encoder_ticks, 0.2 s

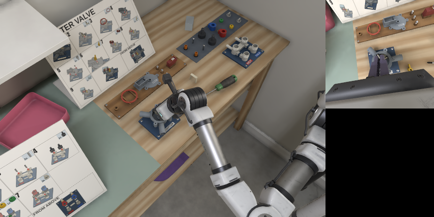R joints -97 77 76 123 108 74 -22, 691 251 100, 60 0 -80, -1 -100 -1, 4. Torso joints 611. Base. Camera 299 631 931, 38 -39 -84, -71 -70 0
940,2923,2917,3445,3278,2896,1797,4,611,0,0,2048

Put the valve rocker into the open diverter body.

939,2921,2920,3447,3281,2894,1797,0,611,0,0,2048
